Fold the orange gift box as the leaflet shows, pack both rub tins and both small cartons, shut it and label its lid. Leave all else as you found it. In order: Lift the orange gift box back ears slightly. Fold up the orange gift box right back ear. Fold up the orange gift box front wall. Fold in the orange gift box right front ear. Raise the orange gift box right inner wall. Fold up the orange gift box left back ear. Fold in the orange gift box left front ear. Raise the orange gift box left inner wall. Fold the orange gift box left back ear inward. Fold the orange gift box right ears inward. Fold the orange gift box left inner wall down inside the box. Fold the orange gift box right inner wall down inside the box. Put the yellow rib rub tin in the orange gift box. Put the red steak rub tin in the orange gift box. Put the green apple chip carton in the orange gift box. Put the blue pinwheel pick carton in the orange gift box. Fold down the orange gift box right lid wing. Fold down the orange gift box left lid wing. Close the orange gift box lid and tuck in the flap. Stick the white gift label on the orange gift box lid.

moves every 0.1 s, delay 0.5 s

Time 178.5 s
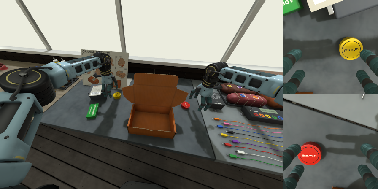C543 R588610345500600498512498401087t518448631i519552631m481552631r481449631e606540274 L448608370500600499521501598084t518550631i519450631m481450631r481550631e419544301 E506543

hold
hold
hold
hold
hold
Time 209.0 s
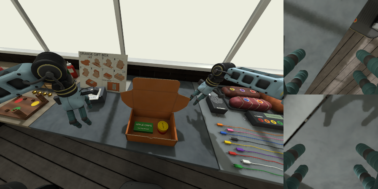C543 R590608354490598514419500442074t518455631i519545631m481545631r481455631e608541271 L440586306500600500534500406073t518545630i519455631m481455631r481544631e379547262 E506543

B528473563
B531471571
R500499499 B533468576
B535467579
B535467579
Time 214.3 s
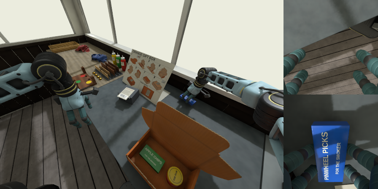C543 R584618364490598514419501441039t519472631i519528631m481527631r481472631e599547280 L440586306500600500534500406073t518545630i519455631m481455631r481544631e379547262 E506543

hold
hold
hold
R501499498
hold
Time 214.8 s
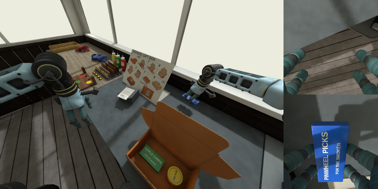C543 R583613359490598514419500441039t519472631i519528631m481527631r481472631e603544277 L440586306500600500534500406073t518545630i519455631m481455631r481544631e379547262 E506543

hold
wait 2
B495503494
B487509483
R500499498 B476516469
B467523457
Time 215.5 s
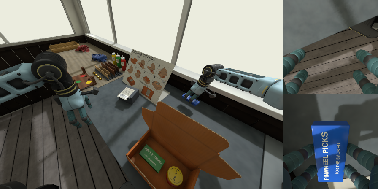C543 R583613358490598514419500441039t519472631i519528631m481527631r481472631e603544277 L440586306500600500534500406073t518545630i519455631m481455631r481544631e379547262 E506543

B459529446
B453534437
B448537430
B445540426
B444542424
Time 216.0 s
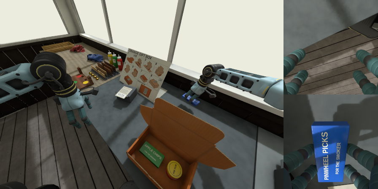C543 R583613358489599513419499441039t519472631i519528631m481527631r481472631e603544278 L439586306500600500534500406073t518545630i519455631m481455631r481544631e379547260 E506543

B444542424
B446540426
B449537431
B455533439
B461528448
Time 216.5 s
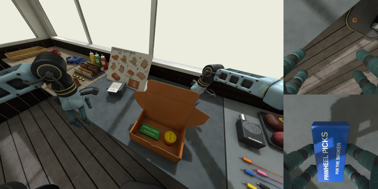C543 R583613359489598514419500441039t519472631i519528631m481527631r481472631e602544277 L439585306500600500534500406073t518545630i519455631m481455631r481544631e378547262 E506543

B469522459
B478515471
B488508484
hold
hold
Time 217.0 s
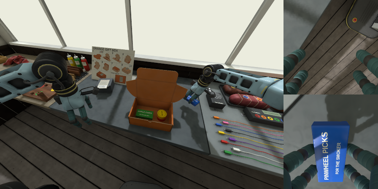C543 R583612359490598514419500441039t519472631i519528631m481527631r481472631e603544278 L440586307500600500534500406073t518545630i519455631m481455631r481544631e380547263 E506543

hold
hold
hold
hold
hold
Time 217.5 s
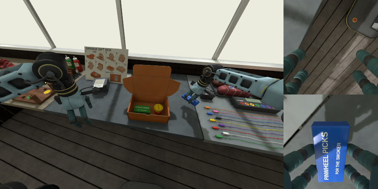C543 R583613359490598514419500441039t519472631i519528631m481527631r481472631e603544277 L440586307500600500534500406073t518545630i519455631m481455631r481544631e379547263 E506543

hold
R497495490500496500500
R493490478500492500500
R488482462500486500500
R484478451500482500500
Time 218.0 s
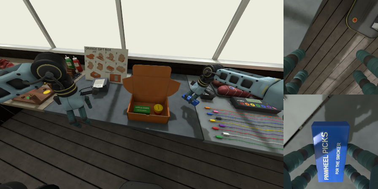C543 R583613359490598514419500441039t519472631i519528631m481527631r481472631e603544277 L440586306500600500534500406073t518545630i519455631m481455631r481544631e379547262 E506543

R478476449500479500500
R471478454500479500500
R462483466499480500500
R453488480499482500500
R444492494499484500500e479490521
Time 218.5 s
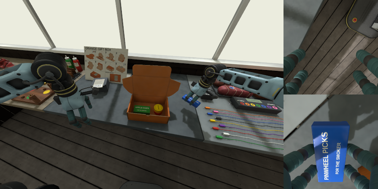C543 R580609351489598513425500434039t519472631i519528631m481527631r481472631e607542273 L440586306500600500534500406073t518545630i519455631m481455631r481544631e379547262 E506543

R437495503499485501500
R434497509500486501500
R433498511500487501500
R432498511500487501500
R432498511500487501500
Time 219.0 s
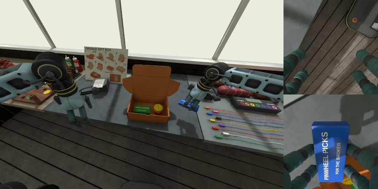C543 R566602337486599510446501416039t519472631i519528631m481527631r481472631e613538266 L440586307500600500534500406073t518545630i519455631m481455631r481544631e379547263 E506543

R432498511500487501500
R432498511501487501500
R433498512501487501500
R434499512501487501500
R441505510501488501500
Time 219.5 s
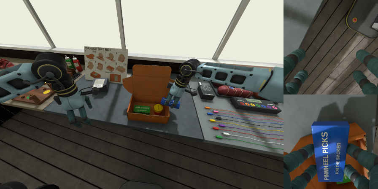C543 R537601342484599505465500406039t519472631i519528631m481527631r481472631e595536281 L440586306500600500534500406073t518545630i519455631m481455631r481544631e379547262 E506543

R451513508501490501500
R469527505
R484538502
R495545500
R500544499
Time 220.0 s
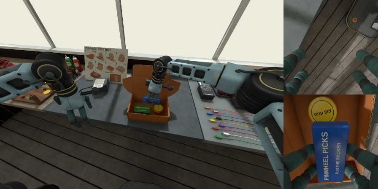C543 R512601346483599502481499402039t519472631i519528631m481527631r481472631e577538289 L440586306500600500534500406073t518545630i519455631m481455631r481544631e379547262 E506543

R501536499
R501526499
R501515499
hold
hold
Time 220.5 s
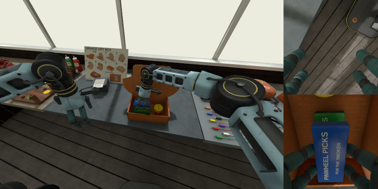C543 R502614348483598502488499401039t519472631i519528631m481527631r481472631e564546293 L440586306500600500534500406073t518545630i519455631m481455631r481544631e380547262 E506543

hold
hold
hold
hold
R501499499
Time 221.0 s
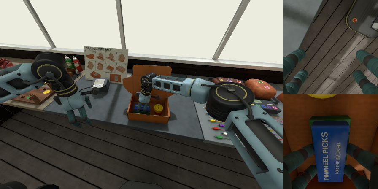C543 R502623348483598502488500401039t519472631i519528631m481527631r481472631e563551293 L440586306500600500534500406073t518545630i519455631m481455631r481544631e380547262 E506543

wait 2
R501500499t500504500i500493499m500493499r500507499 Lt500494500i500505500m500506500r500494500
Rt500499500i500499500m500501500r500500501
Rt500498500i500502500m500502500r500498500 Lt500494500i500505500m500506500
Rt500496500i500504500m500504500r500496500 Lt500498500i500502500m500502500r500498500
Rt500492500i500509500m500509500r500492499 Lt500495500i500507500m500507500r500493500
Lt500499500i500503500m500501500r500499500
R501499499r500495500
Rm500502500
Ri500501500
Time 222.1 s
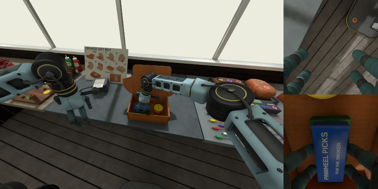C543 R502623349483598502488500401045t519469631i519530631m481530631r481469631e563551293 L440586306500600500534500406062t518538630i519460631m481461631r481539631e380547262 E506543

hold
R501487499500500497500
R500465499499499491500
R501446498499497487500
R503439496499493486500
R509447493500484488500e487471495
R516459490500473493500e504475495
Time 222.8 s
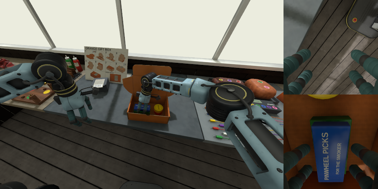C543 R502623349483598502488500401059t519462631i519538631m481537631r481462631e563551293 L440586306500600500534500406058t518537630i519463631m481463631r481538631e380547262 E506543

R522471488500464496500
R525478486500459499500
R526480485499457500500
R526481485499456500500
R526481485500456500500
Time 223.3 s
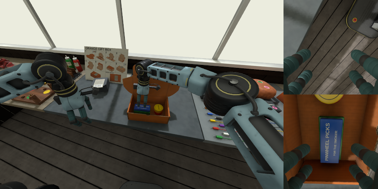C543 R503603348498600501498501400059t519462631i519538631m481537631r481462631e558540292 L440586306500600500534500406058t518537630i519463631m481463631r481538631e380547262 E506543

R525482485500456500500
R525481485500456500500
R526481485499456500500
R526481485500457500500
R526483486501457501500
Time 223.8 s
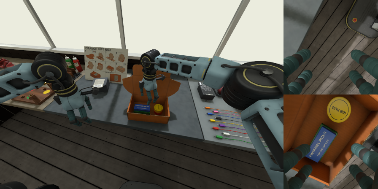C543 R513594342500600500553500415059t519462631i519538631m481537631r481462631e570534289 L440586306500600500534500406058t518537630i519463631m481463631r481538631e379547262 E506543

R526484489503457502500
R527485492505457504500
R527486494507458505500e534502484 L504498503500501499500
R527488496509458507500e536505482 L509495510501504496500
R528489498510458508500e536509481 L517491520501507492500
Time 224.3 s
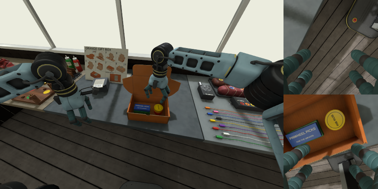C543 R523586337500600501593500462059t519462631i519538631m481537631r481462631e582532286 L440586306500600500534500406058t518537630i519463631m481463631r481538631e379547262 E506543

R528490499510458509500e535512480 L524487531501511489500
R528490500510458509500e532513480 L530485540501514486500
R528490500510459510500 L533484545502516484500
R527489500511459510500 L534483546502516483500
R527489499511458510500 L534483546503516483500
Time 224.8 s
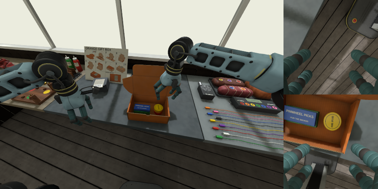C543 R533581334491599508597507522059t519462631i519538631m481537631r481462631e597533279 L441585308503600500532499405058t518537630i519463631m481463631r481538631e380546264 E506543

R527489499511458509500 L534483546503516483500
R527490500511458509500 L534484546503516483500
R525491500510462508500 L532485543502514484500
R520492500508468507500 L527487536502512487500
R514494500506478505500 L519491524502508490500
